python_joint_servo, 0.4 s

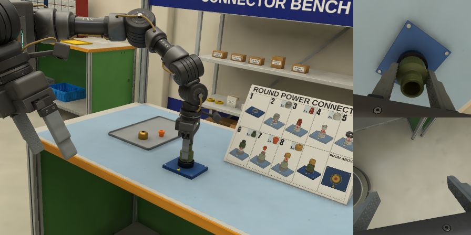R joints 1 117 15 143 -63 6 -73, 385 -426 304, 42 2 -91, 66 -69 30, 110. L joints 97 6 -128 63 -59 22 -43, 635 147 61, 0 0 -100, -25 -97 0, 45. Torso joints 851. Base. Camera 575 -962 551, 1 95 -32, 100 1 8
right.servo_j([0.018, 2.036, 0.260, 2.493, -1.098, 0.110, -1.280])
right.gripper.move(0.110)
left.servo_j([1.687, 0.099, -2.227, 1.099, -1.025, 0.386, -0.755])
left.gripper.move(0.045)
torso.move(0.851)
base.move(0.000, 0.000, 0.000)

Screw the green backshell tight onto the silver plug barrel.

right.servo_j([0.024, 2.039, 0.261, 2.490, -1.100, 0.118, -1.280])
left.servo_j([1.694, 0.095, -2.237, 1.102, -1.022, 0.392, -1.658])
left.gripper.move(0.034)
torso.move(0.849)
